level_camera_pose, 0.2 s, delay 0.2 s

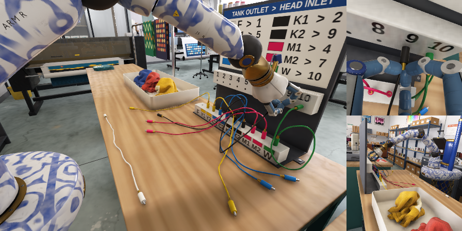R 333 213 486, 68 68 29, 28 13 -95, 2, tips 0 -13 132, 10 5 131, -1 3 132. Base. Camera 1190, -1 44 90, 100 3 0
R583553372568568529528513405002t500500500i500500500m500500500 B500500500

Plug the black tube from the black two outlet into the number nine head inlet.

R585553372568567529528513405000t500506497i493496495m508493494
